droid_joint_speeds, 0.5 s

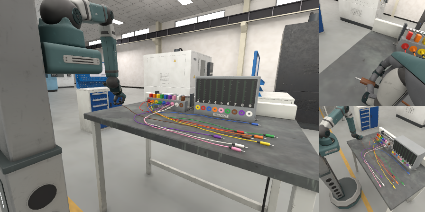R joints -30 63 111 -40 41, 517 298 47, 2 47 -88, 100 -4 0, 1, tips 18 34 106, 19 56 108, 7 45 63. Torso joints 820. Base. Camera -201 -573 260, 81 56 -20, 57 -82 0

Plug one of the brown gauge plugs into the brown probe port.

[0.20, -0.18, -0.30, 0.51, 0.09, 1.00, 0.000, 0.000, 0.000, 0.000, 0.000, 0.000, 0.000, 0.000, 0.000, 0.000, 0.000, 0.000, 0.000]
